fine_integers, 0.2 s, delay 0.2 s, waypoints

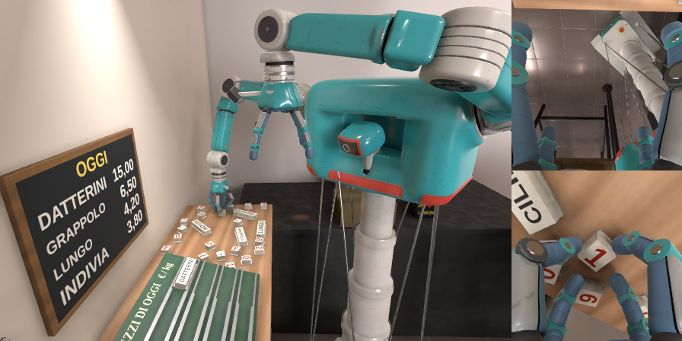R 181 -592 36, 0 0 -100, 62 -79 0, 40, tips 0 -26 124, 27 0 124, 0 27 124, -27 0 123. L 418 -25 431, 0 0 -100, 0 -100 0, 126, tips 0 73 123, 73 0 123, 0 -73 123, -73 0 123. Base. Camera 846 372 573, -64 -71 -31, -73 68 -4
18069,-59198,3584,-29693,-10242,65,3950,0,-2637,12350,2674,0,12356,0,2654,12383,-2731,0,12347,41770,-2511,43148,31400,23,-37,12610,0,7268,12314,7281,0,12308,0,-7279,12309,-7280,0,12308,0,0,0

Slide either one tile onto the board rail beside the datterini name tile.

17957,-59395,2030,-29808,-9933,4,2014,0,-1652,12297,1684,0,12302,0,1791,12361,-1769,0,12334,41834,-2440,43148,31417,8,-20,12610,0,7273,12311,7281,0,12307,0,-7281,12308,-7280,0,12308,5,-6,7
